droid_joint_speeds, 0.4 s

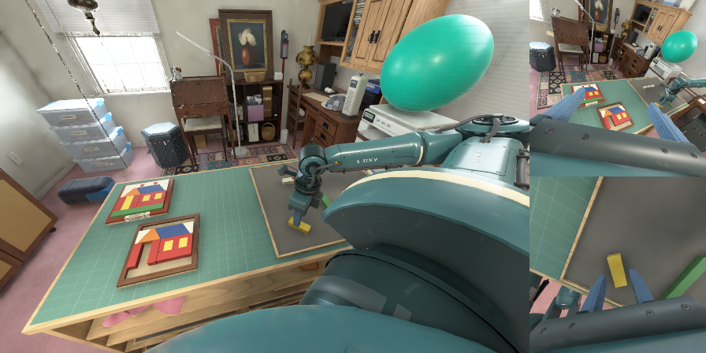R joints 69 98 -86 135 -100 76 24, 270 -375 917, 1 0 -100, 24 -97 0, 41. L joints 50 40 -1 111 -83 86 -10, 466 191 1246, 42 -85 -33, -88 -46 8, 110. Torso joints 416. Base. Head -43 39. Camera 92 -59 1355, 57 -53 -63, -68 -73 0

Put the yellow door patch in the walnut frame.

[-0.07, -0.02, -0.07, -0.02, -0.09, -0.10, 0.02, 0.63, 0.00, 0.00, 0.00, 0.00, 0.00, 0.00, 0.00, 0.00, 0.000, 0.000, 0.000, 0.000, 0.00, 0.00]
